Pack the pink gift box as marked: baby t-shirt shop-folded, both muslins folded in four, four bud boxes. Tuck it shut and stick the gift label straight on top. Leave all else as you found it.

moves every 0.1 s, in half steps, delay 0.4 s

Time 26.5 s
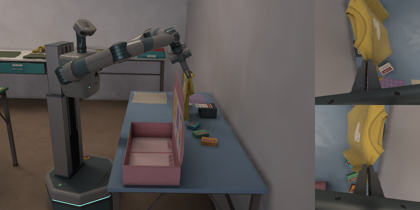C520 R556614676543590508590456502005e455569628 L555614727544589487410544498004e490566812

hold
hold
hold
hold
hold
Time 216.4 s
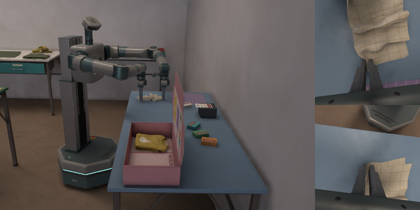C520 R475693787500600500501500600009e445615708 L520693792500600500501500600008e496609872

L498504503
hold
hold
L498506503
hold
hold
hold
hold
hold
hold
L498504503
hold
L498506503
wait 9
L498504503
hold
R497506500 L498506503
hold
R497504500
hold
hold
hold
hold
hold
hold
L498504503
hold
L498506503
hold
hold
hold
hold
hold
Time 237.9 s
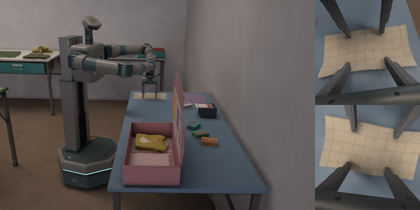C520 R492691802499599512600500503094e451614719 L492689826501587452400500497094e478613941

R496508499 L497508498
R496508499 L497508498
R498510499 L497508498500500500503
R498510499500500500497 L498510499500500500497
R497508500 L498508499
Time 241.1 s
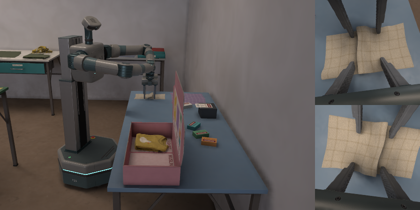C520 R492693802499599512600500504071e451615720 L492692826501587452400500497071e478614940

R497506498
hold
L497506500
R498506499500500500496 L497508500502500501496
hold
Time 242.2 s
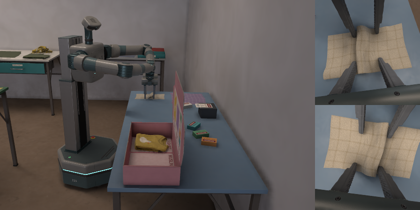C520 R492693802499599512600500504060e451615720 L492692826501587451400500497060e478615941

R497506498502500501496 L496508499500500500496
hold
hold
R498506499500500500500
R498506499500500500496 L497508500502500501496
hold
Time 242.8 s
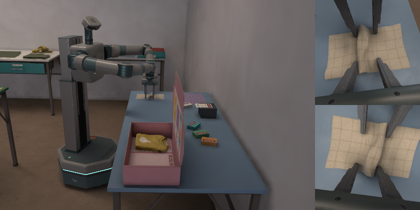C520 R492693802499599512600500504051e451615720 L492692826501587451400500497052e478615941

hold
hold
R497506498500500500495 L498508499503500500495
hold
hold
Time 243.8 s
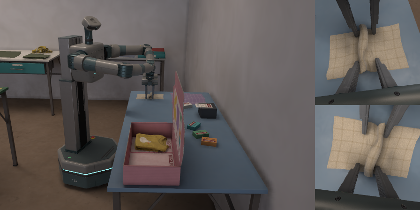C520 R492693802499599512600500504043e451615720 L492692826501587451400500497043e478615940

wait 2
R498506499500500500494 L497508500502500501494
hold
L497506500
hold
R497506498500500500495 L497506500503500500494
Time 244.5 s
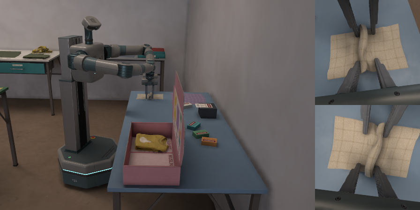C520 R492693802499599512600500504039e451615720 L492692826501587451400500497040e477615941

R497504498
L497508500
hold
R498506499500500500495 L497506500500500500495
hold
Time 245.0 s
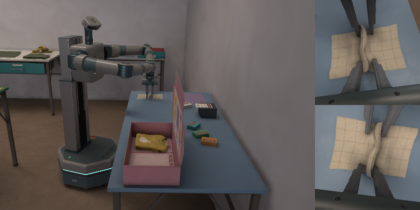C520 R492693802499599512600500504029e451615720 L492692826501587451400500497029e478615941

hold
hold
R498506499500500500495 L498508499502500501494
hold
R497504498
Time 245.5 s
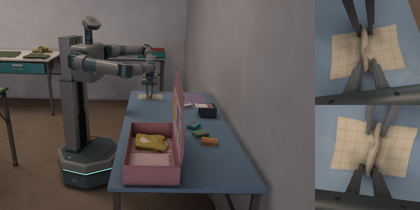C520 R492693802499599512600500504024e451615720 L492692826501587451400500497024e477615941

L497506500
R498506499503500500494 L497506500503500500494
hold
hold
R497506498500500500500
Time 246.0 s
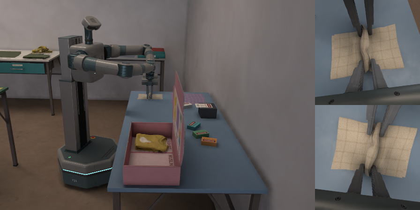C520 R492693802499599511600500504019e451615720 L492692826501587451400500497019e478615941

R497504498500500500494 L498508499500500500494
hold
R498506499 L497506500
hold
R498506499500500500495
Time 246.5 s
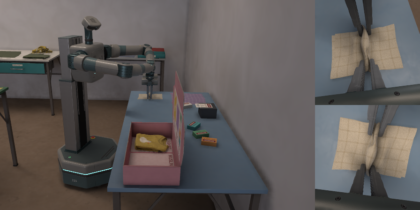C520 R492693802499599512600500504007e451615720 L492692826501587451400500498008e478615940

hold
L497508500
hold
R497504498
hold
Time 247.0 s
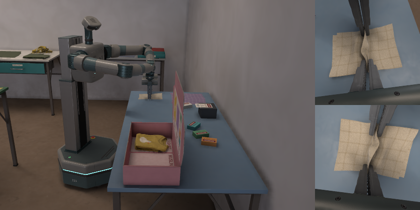C520 R492693802499599512600500504003e451615720 L492692826501587451400500498008e478615941

R497506498 L497506500
hold
hold
L497508500
hold
hold
L497506500
hold
hold
L497508500
hold
hold
L497506500
hold
hold
L497508500
hold
R498504499
L497506500
R498506499
hold
L497508500
hold
hold
hold
L497506500
hold
hold
R497504498 L497508500
hold
hold
R497506498 L497506500
hold
hold
L497508500
hold
hold
L497506500
hold
hold
L497508500
hold
hold
L497506500
hold
hold
L497508500
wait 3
R498500499 L497504500
R498496499 L497498500
R498486499 L497488500
R497474498 L496476499
R496460499 L496462499503498500495
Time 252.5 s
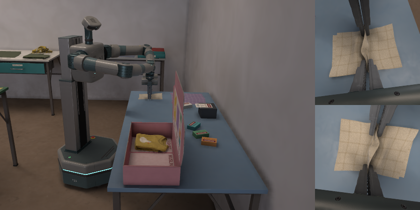C520 R492693802499599512600500504003e451615720 L492692826501587451400500498008e477615941

R496454499498502499500 L496454499
R498452499 L498452499
R498452499 L498452499
R498454499 L498456499
R498458499 L498460499
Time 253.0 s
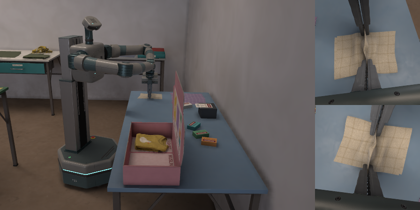C520 R492689802499599512600500504003e451614719 L492688826501588452400500497003e477614941

R497468498 L497470498
R497478498 L497478498
hold
hold
hold
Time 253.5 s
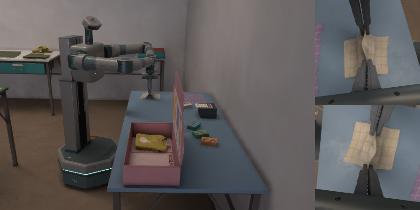C520 R492680802500599512600500503003e451608719 L492679826502588452400500497003e477609941

R497498500 L497498500
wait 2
R498496499 L498494499
R498492499 L498490499
R498482499 L498482499500500497500
R497474498500500497500 L496472499
R495464496501500496500 L494462498501500496500
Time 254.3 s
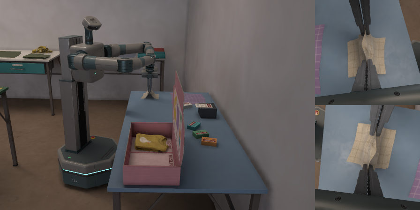C520 R492678802500599512600500503003e450606719 L492677826501588452400500497003e477608941

R494456495499500494500 L494452495499500494500
R493448492499500494500 L492444491499500494500e501472496
R495442491501500493500 L491438488499500494500e502464491
R494438488501500493500 L490436487501500493500
R491438485501500493500 L488434486501502493500
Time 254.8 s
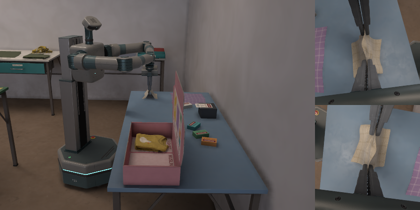C520 R492673802501599512600498503003e450604719 L492672826503588452400502497003e477607942

R491438483501500493500 L488436483499500492500
R489440481502500491500 L488436480500500490500
R490440477500500490500 L488438476499500489500
R489442471501500488500 L486440472501500488500
R486444469500500490500 L485442468500500490500
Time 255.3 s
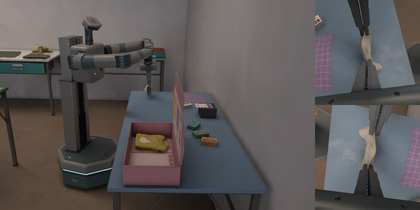C520 R491662799506599512600494503003e448598716 L491660824507587452400506497003e477600941

R484446465500500490500 L483446464500500490500
R482448461500500490500e468468463 L481448462500500490500e512458461
R483450459500500490500 L481450460499500489500
R482452458500500490500 L480450457500500490500
R482454455500500490500 L482454455500500490500
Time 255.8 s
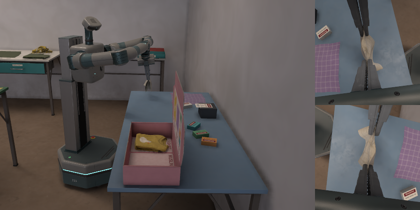C520 R489650794513598512599486503003e443591710 L488648819514587452401514497003e479593936

R480458457500500490500 L482458455500500490500
R482462458499500492500 L482462458500500490500
R483468464501502493500 L483468464
R486474472499500494500 L485474471499502494500
R489482479 L490482480
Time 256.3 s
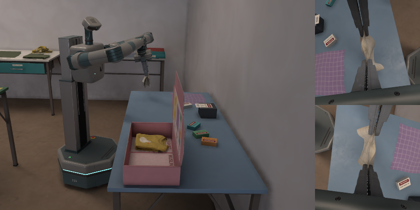C520 R486640786520597513598479503003e436585702 L485638810520586452402521497003e481584928

R493488487500500497500 L493488487500500497500
R496492492
hold
L497498498
R497498500
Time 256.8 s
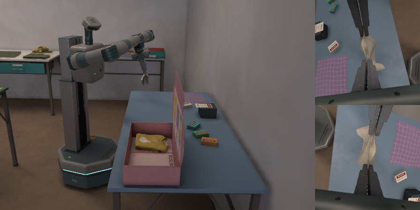C520 R483634779525596512597475503003e430582696 L482632804523585452403525497003e483578919

hold
hold
hold
B501497500
B502492500
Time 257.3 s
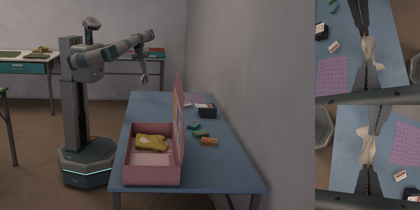C520 R483634779525596512597474503003e429582695 L482632803524584452403526497003e483578918

B504487500
L496498495501500498500 B506482501
B508477501
B509472501
B510467500
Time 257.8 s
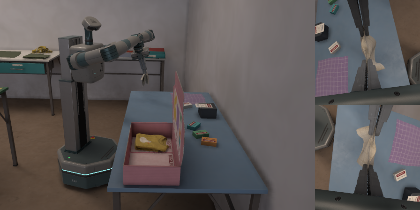C520 R483634777525596512597475503003e429582694 L482632801524584452403525497003e483578917

B511463500
L497498498 B513458501
B514454501
B516450501
B517447501
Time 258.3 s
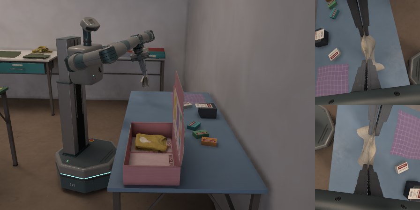C520 R483634762525596512597475503003e429582680 L482632786524584452403526497003e483577903

B518444501
B518441501
B519438501
B520435502
B521433502
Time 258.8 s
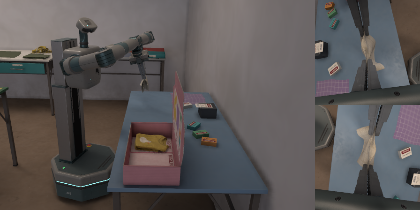C520 R484634735525596513597474503003e430582654 L483632759525584452403526496003e483577877

B522431501
B522430501
B522429501
B523428501
B523428501
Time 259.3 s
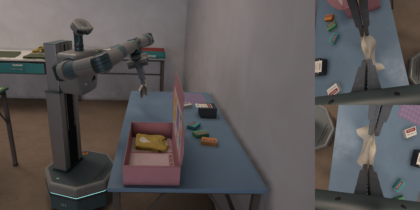C520 R484634699525596513597474504003e431582619 L483632724525584453404526496003e483577842

B523428502
B522429502
B522430502
B521431501
B521432501
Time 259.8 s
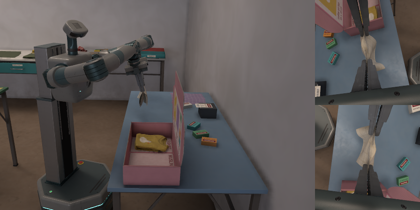C520 R485634659525596513597474504003e432582579 L483632683525585453404526495003e483577802

B521434501
B520436501
B519439501
B518442501
B517446501
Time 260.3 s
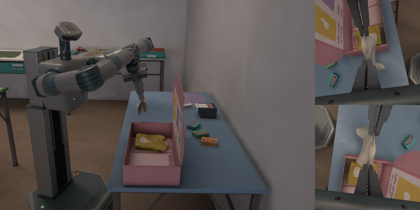C520 R485634621525596513597474505003e433582540 L484632645525585453404526495003e483577764

B516449501
B515453501
B514457501
B512461501
B511465501
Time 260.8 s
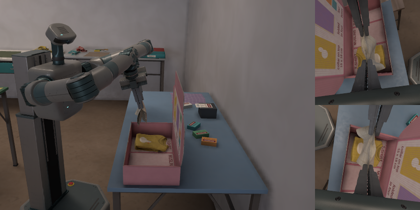C520 R486634588525596513597474505003e434582506 L485632612526585453404526494003e483577730

L498498503 B509470501
B508475500
B506480500
B505485500
B503490501
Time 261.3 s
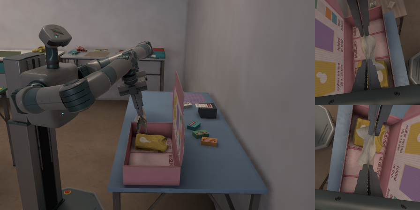C520 R487634566525596513597474506003e436582483 L486632590526585453404526494003e484577707

hold
hold
hold
hold
hold
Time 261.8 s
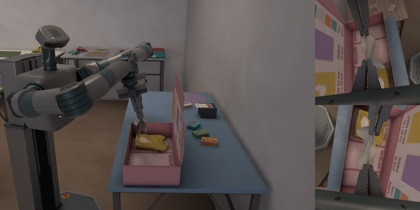C520 R487634557525596513597474506003e436582472 L486632581526585453404526494003e484577697

hold
hold
hold
hold
hold
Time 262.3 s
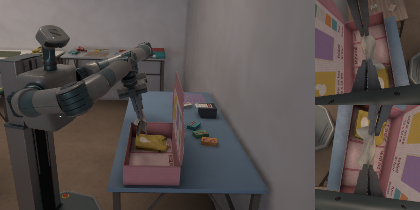C520 R487634558525596513597474506003e436582472 L486632582526584453404526494003e484577697

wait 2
R501498498 L501500498
R504500495500500497500 L504500495500500497500
R510502490 L512502491
R517504485499500494500 L518504486499500494500
R523506483501500493500 L525506484501500493500
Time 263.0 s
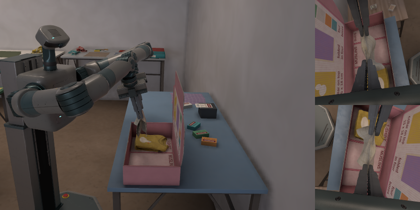C520 R487634558525596513597474506003e436582472 L486632582526584453404526494003e484577697

R528508481502500491500 L529508482502500491500
R530510480502502491500 L532510482500500490500
R532510479500502490500 L533512480500500490500
R533512480500502490500 L533514480500500490500
R532512482501500488500 L533514483500500490500
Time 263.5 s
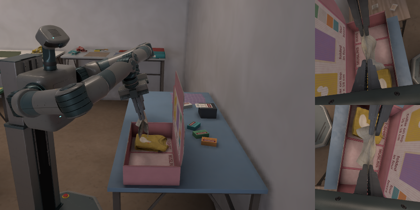C520 R490635556527595513596472506003e436583471 L489633580528584453404528494003e485578695

R532514482501500488500 L532516485500500490500
R531516483500500490500 L534516486500502490500e508512486
R532516485500500490500 L534518486500502490500
R533518487500500490500 L533518487500502490500
R531518486501500488500 L531520489500500490500
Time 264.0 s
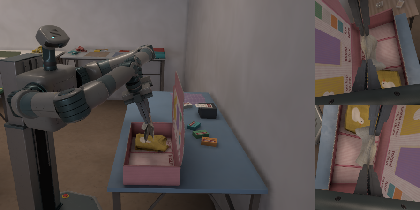C520 R497637552533593514594466505003e435587469 L496636576533582454406534494003e487581691

R530520488501500488500 L531520489500500490500
R531520489501502488500 L533520490501500488500
R530522490500502490500 L532522492501500488500
R532522492500500490500 L531522493500500490500
R531522493500500490500 L529524495500500490500
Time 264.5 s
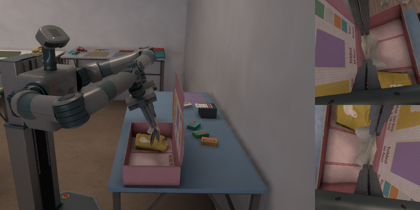C520 R504641549539591514591460505003e434591467 L503640573538580453409540495003e489583689

R531522496500500490500 L531524496500500490500
R530524498500500490500 L530524498500500490500
R528526499499500492500 L530524500499500492500e504518498
R529526502501500493500 L528526504501500493500
R526528502501500493500e509518507 L526528505501500493500
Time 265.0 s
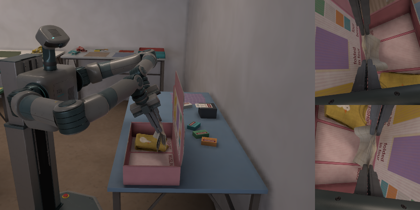C520 R511646546546588515588453504003e434596466 L510645571543577454412547496003e490587687

R525530504501500493500 L525530504501500493500
R522530504500500490500 L522532504501500493500
R518532503 L519534505501500493500
R513534503501500493500 L515534504501500493500
R509536502 L509536502
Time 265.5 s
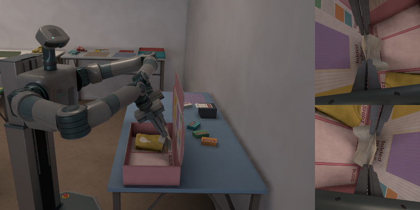C520 R517652546550585515586449504003e436600466 L517651571547575454414552496003e491591686

R506536499 L504538501
R503538500 L502538501
R498540499 L499538502
R493538499500500503500 L494538501499500504500
R483534499499500507500 L483534499499500507500e503516500
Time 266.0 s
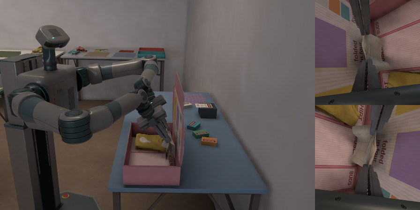C520 R521659547554583515583445504003e437605467 L521658572551573454417555496003e492597687

R471526498500500510500 L472528501500500510500
R463520499499500512500 L463520499500500510500
R458518498499500512500 L458516498500500510500
R458518498499500512500 L458518498500500513500
R458520498500500513500 L458520498500500513500
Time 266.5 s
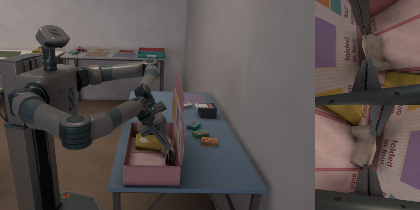C520 R521667547553583515584445504003e437610467 L521666572550573454416554496003e493603687

R460522499501500516500 L460524499499500514500
R460524499499500517500 L460526499499500517500
R461526498498500519500 L462526501498500519500
R463528499498500519500e505500506 L463526499500500520500e502508501
R463528499500500520500 L463528499500500520500e501508498
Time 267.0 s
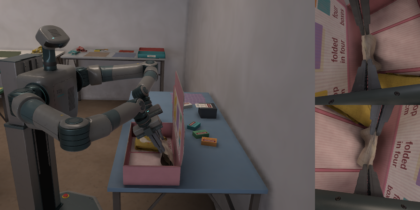C520 R514672547547587514588452504003e436611466 L513671571543577453412547496003e493605686

R463528499498500522500 L463530499500500520500
R464530497499500524500 L463530499498500522500
R466530499499500524500 L466530499499500524500
R466532499499500524500 L467532500499500524500
R466532499499500524500 L467532500500500526500
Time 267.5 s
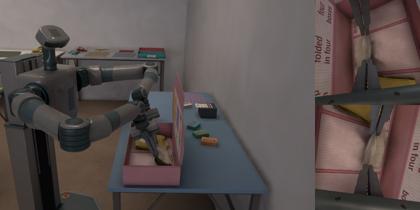C520 R506678546535593514593464504003e436612466 L506676571533582453407535496003e494607686

R467528500499500524500 L467528500499500524500
R470524500498500522500 L470524500500500523500
R477518500499500517500 L477518500499500517500
R484512501499500512500 L483510499499500512500
R490506500499500507500
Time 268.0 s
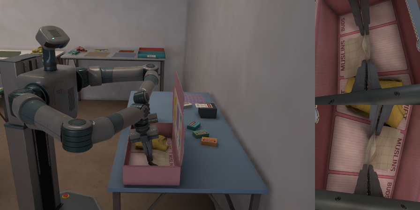C520 R499685546519597513598481505003e438613468 L499683571519586452402519495003e494611686

L494502501500500503500
hold
hold
hold
hold
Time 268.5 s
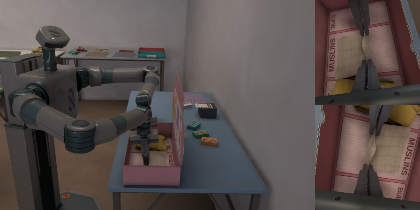C520 R495688546507599513600492505003e439615469 L495687570509587452400508495003e494613686

hold
R498498499
L499500502
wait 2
L497500500
R497498498 L496498499
R494498495 L494498495
R492498491 L491498493
R490498490 L490498490
R490498490 L490500490
R492498491 L492500491
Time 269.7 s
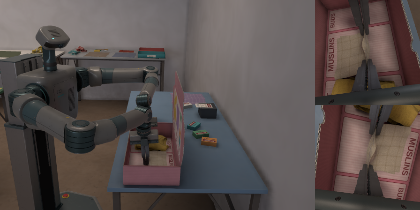C520 R495689546507599513600493505003e439615469 L495687571509587452400507495003e494614686

Le503494490
hold
L497498500
R498498499
hold
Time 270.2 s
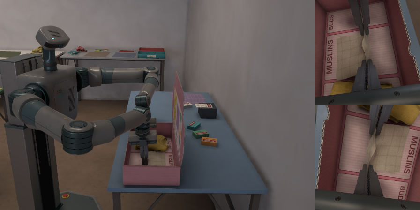C520 R494688544507599513600493505003e438615468 L493688569509587452400507495003e494614684

hold
R496498499500500500510 L497496500500500500510
R493496499500500500519 L494496501500500500519
R487496500 L488494499
R480494500499500502500 L480494500499500502500
R472494501500500503500 L471494498500500503500
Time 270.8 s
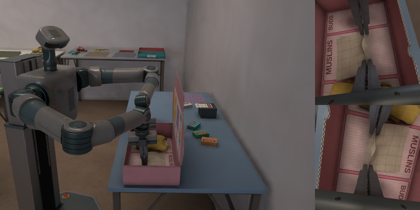C520 R493688543507599513600493505003e437615467 L493688568509587452400507495003e494613684

R464494500499500504500 L464496500499500504500
R460494499501500506500e490494490 L460494499501500506500
R460490499499500507500e493488492 L460490499499500507500
R466482499499500507500 L466482499499500507500
R473474499499500507500 L473476499
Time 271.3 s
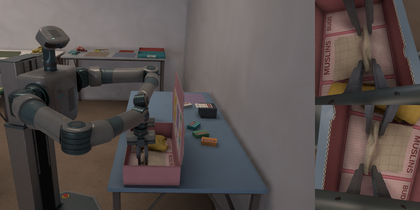C520 R491688543506599512600493505022e436615466 L490687568508587452400507495022e494613684

R483466499 L483466499499500504500
R490462500 L488462499
R494460501500500503500 L493460499500500503500
R497460500 L494460501
R497460500500500500500 L499460502
